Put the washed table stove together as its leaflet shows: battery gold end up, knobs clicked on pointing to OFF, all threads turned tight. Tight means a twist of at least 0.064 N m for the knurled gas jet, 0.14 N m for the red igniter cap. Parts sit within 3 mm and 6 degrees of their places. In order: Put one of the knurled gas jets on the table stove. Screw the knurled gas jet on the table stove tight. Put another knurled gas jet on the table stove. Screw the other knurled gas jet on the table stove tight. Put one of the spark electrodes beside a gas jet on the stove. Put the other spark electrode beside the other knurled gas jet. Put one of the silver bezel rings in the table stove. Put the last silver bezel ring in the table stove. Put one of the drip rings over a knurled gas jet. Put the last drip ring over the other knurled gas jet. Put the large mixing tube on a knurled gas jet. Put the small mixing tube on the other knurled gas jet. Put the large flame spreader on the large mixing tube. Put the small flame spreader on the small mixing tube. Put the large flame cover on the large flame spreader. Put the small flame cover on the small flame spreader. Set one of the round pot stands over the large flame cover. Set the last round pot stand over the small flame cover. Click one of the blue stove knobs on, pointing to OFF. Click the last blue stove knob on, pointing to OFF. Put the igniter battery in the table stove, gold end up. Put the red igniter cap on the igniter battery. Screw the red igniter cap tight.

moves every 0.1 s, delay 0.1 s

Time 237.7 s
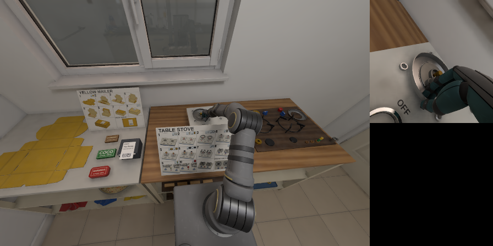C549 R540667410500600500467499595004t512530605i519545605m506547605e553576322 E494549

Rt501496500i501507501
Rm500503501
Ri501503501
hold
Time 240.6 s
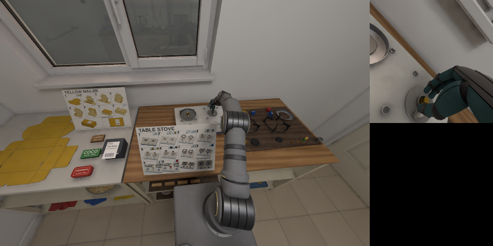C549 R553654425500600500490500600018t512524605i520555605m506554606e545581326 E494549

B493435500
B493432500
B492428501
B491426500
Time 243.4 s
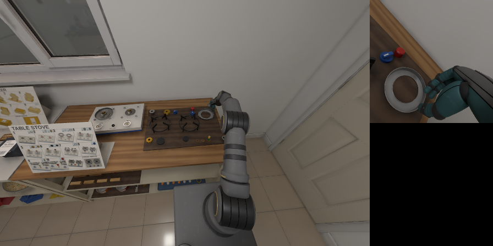C549 R553654425500600500490500600018t512524605i520555605m506554606e546581326 E494549

hold
hold
hold
R496510499
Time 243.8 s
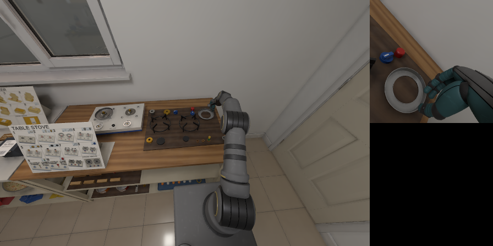C549 R553654425500600500490500600018t512524605i520555605m506554606e547581326 E494549

R492522497
R488541496
R487552495
R490555496
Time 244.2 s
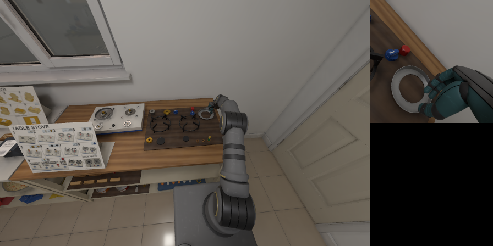C549 R551662424500600500490500600018t512524605i520555605m506554606e547583327 E494549

R494548498
R498535499
R500524500
R501513499
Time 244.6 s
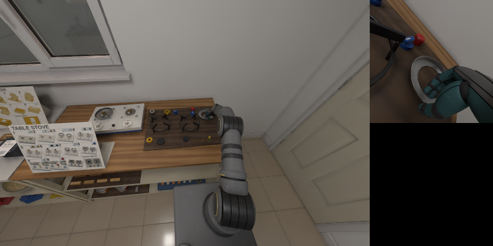C549 R548678423500600500490500600018t512524605i520555605m506554606e547591329 E494549

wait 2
Rm500501500
hold
Rt500504500i500498500m500497500
R500500500t500506500i500495500m500495500
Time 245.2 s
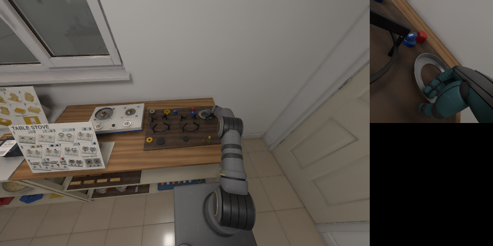C549 R549680423500600500490500600018t512524605i520555605m506554605e547593330 E494549

Rt500506500
Rt500506500i500495500m500495500
Rt500506500i500495500m500495500
Rt500506500i500495500m500495500
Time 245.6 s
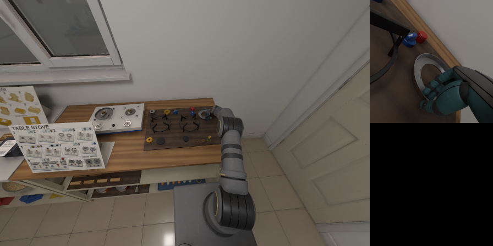C549 R548680423500600500490500600008t512530605i520550605m506549605e547593330 E494549

Rt500503500i500494500m500495500
Rt500500499i500494500m500495500
Rt501507498i499498499m499498499
Rt501514495i499496498m499496497
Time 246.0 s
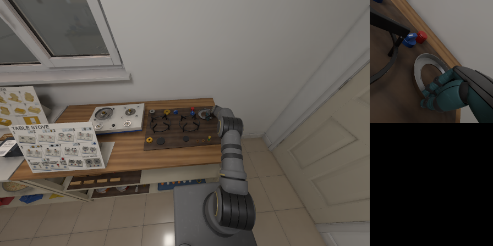C549 R548680423500600500490500600001t512532606i520546606m506545606e547593330 E494549

Rt502520492i498494496m499494496
Rt502520492
hold
Rt502518493
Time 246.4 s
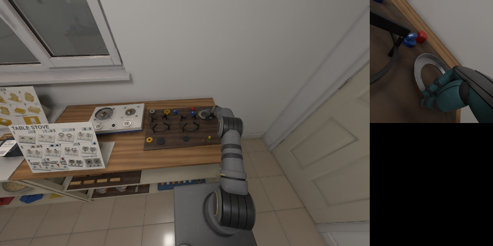C549 R548680423500600500490500600000t513534605i520545606m505544605e547593330 E494549

Rm499493496
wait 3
R501490500
R501477500
R501457500
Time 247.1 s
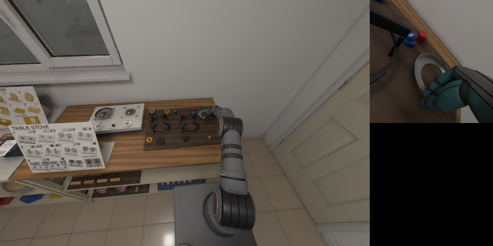C549 R548679423500600500490500600000t513534605i520546605m505545605e547593330 E494549

R500444500
R500435500t501516494i498492497m500491496
R499432500
R498431500500499500500
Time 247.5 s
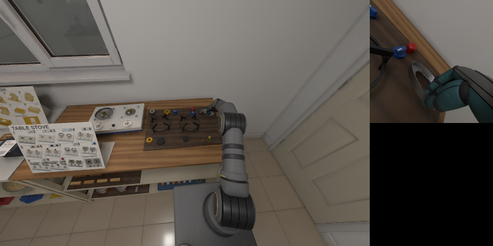C549 R548663423500600500490500600000t512536604i520547606m505547606e546583327 E494549

R494435498499497500500t501514494i498490496m499489493
R477450493500495500500
R459469487500494501500
R443486482500493501500
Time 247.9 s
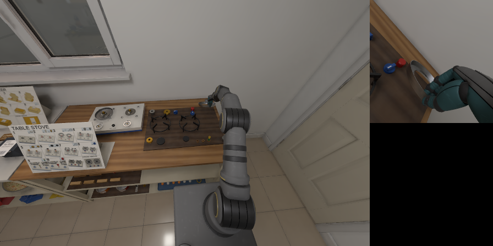C549 R546642422500600500488500599000t512536604i520547606m507546606e544573322 E494549

R438494480500493500500
R436498480500493500500
R436499480500493500500
R436500480499493500500
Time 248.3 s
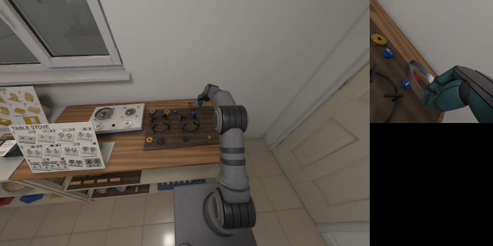C549 R526638416500600500480500598000t512536604i520546605m508546606e536566317 E494549

R436499480499493500500t503514494i498492496m496489494
R439499480500493500500
R444498482500494501500
R456499485500495501500
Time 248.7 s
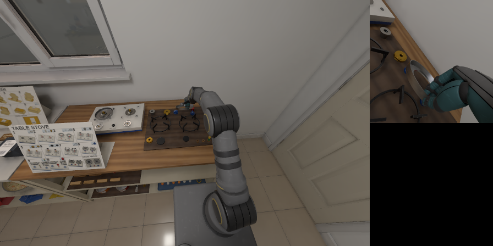C549 R505638409500600500472500596000t511536604i519547605m504547606e528564313 E494549

R469499490500496501500
R484499495
hold
R499499500
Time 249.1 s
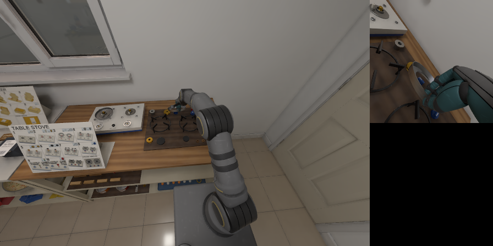C549 R492638405500600500467500594000t511536604i519547605m503546606e523563311 E494549

hold
hold
B500502500
B502509500
B505519500
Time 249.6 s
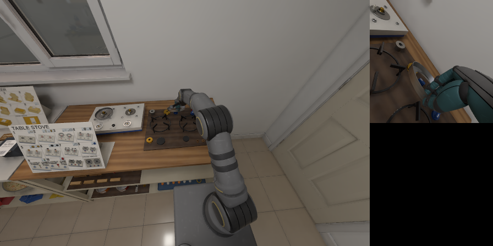C549 R491638405500600500467500594000t511536604i519547605m503546606e523563311 E494549

B507530500
B509540499
B511549499
B514557499
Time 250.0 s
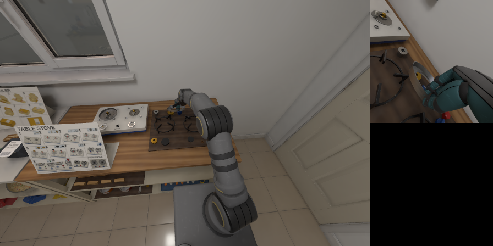C549 R491638405499600500467500594000t511536604i519547605m503546606e523563311 E494549

B515563499
Rt504513495i499490496m501488493 B516568499
B516570499
B517572499
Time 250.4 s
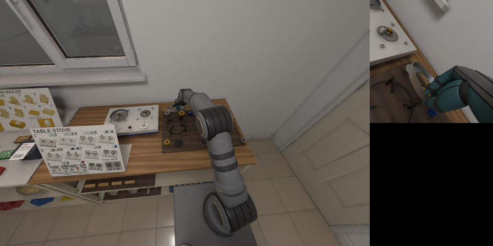C549 R491638405499600500467500594000t511536604i519547605m503546606e520563311 E494549

B517572499
B517570499
B516566500
B514561500
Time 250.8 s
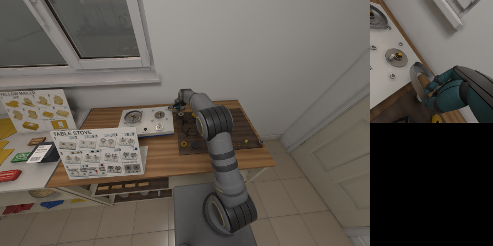C549 R492638405500600500467500594000t512535604i520546605m502545605e524563311 E494549

Rt502515495i498491497 B512554499
B511546499
B509536499
B506526500
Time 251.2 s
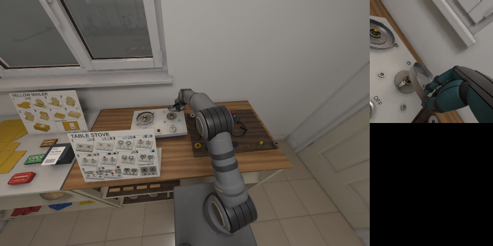C549 R492638405500600500467500594000t512534605i520546605m502545605e522563311 E494549

B503516500
hold
hold
hold
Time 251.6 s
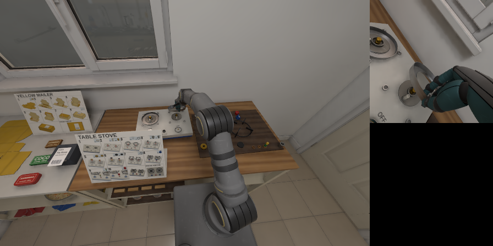C549 R492638405500600500467500594000t511534605i520546605m502545605e524563311 E494549

R500510500
R499522501t502515494i497490496
R500528501
R501526501
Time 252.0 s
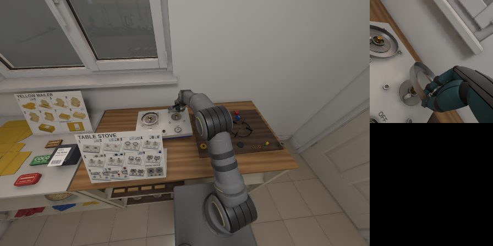C549 R491639405500600500467500594000t511534605i520546605m502545605e523564312 E494549

R501516500
hold
hold
hold
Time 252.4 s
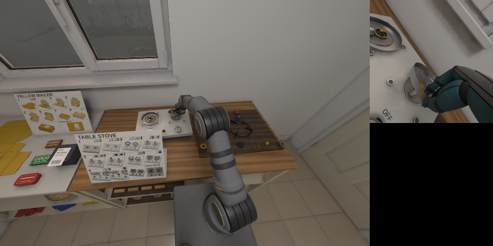C549 R491648406500600500467500594000t511534605i519546605m502545605e523566314 E494549

R500499500
hold
R498503502
R496508507
R494514509
R494517508
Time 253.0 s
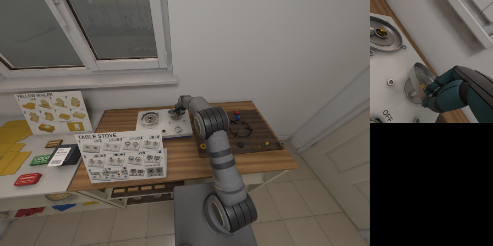C549 R491649406500600500467500594000t511534605i519546605m502545605e522568315 E494549

R497518503
R499518500
R501517498t501515495
R501518498
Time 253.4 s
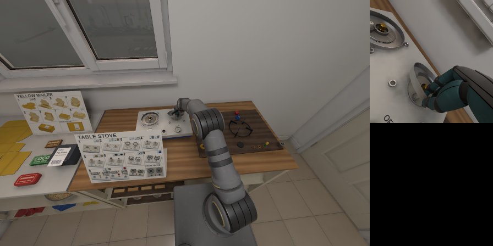C549 R489655408500600500467500594000t511534605i519546605m502545605e521572318 E494549

R501517498
R501518498
R501516497
R501512496
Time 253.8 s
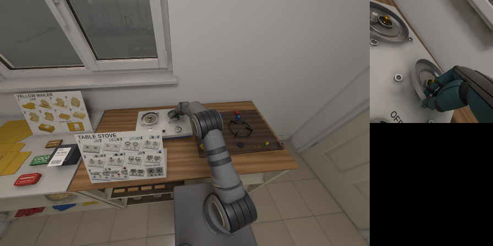C549 R489660407500600500467500594000t510534605i518545605m502544605e521574319 E494549

R502508495
R502506495t502517493m502492495
R502506496
R502506497
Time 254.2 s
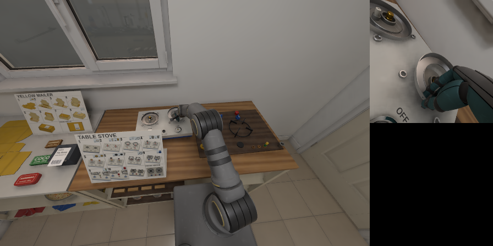C549 R489664406499600500467500594000t510533605i518544605m502543604e521575320 E494549

R501504499m501493497
R501504500
R500504500
hold
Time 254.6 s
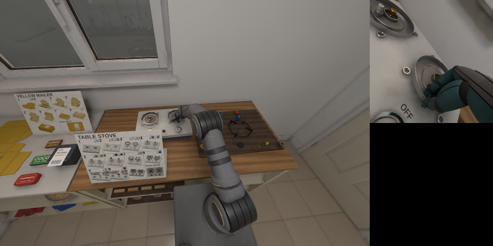C549 R490666406499600500467500594000t511534605i518545605m504544604e521575320 E494549

hold
R501499500
hold
hold
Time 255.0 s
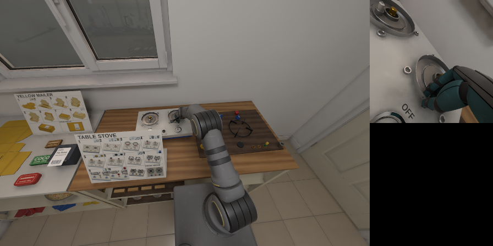C549 R490667406500600500467500594000t511533605i518545605m504543604e521576320 E494549

Rt500509497i500496498m500497498
Rt499500500i500499500m500499500
Rt500499500i500501500m500501500
Rt500499500i499502500m500502500
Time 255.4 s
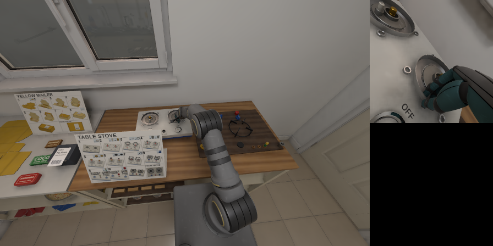C549 R490667406500600500467500594000t511533605i519545605m504544604e521576320 E494549

Rt500499500i500502500m500502500
Rt500498500i500503500m500503500
Rt501492499i500507500m500508500
Rt502494499i501506500m501507500
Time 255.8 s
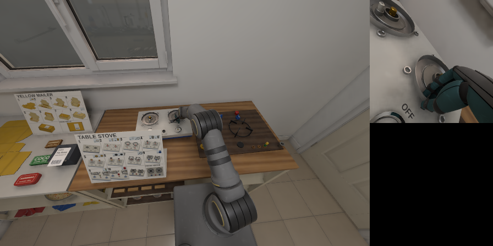C549 R490667406499600500467500594004t510530605i518548605m504546605e521576320 E494549

hold
Rm501505501
R500495501m501505502
R499485501m501506502
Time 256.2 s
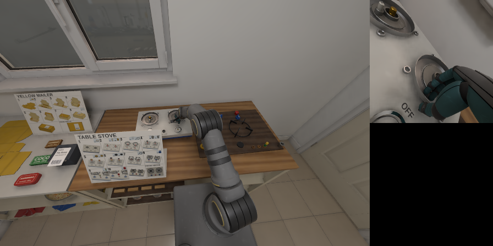C549 R490667406500600500467500594014t512525604i519553605m505550604e521575320 E494549

R503472502500502500500t500495500i501506500m501512502
R509461505500505500500t500489500i501511500m501517500
R522463511500509500500t500484500i500516500m500518499
R537475520500512500500t500483500i500516500m500514499
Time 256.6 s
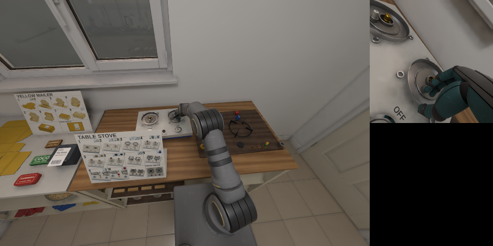C549 R490661406500600500468500595022t512523604i520556605m506559606e521572318 E494549

R550490526499515500500m499507500
R557497530500516500500i500506500
R558500531500516500500
R558500531500516499500
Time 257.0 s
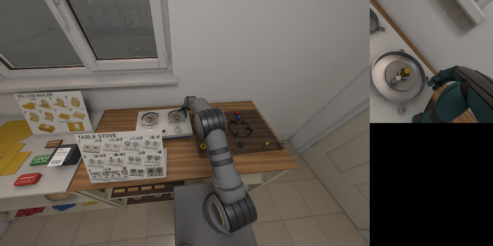C549 R505653414499600499484501599057t512505604i520574605m505575605e523572319 E494549

R556501529500515499500
R553503527500515499500
R542506522501513500500
R527511514501510500500
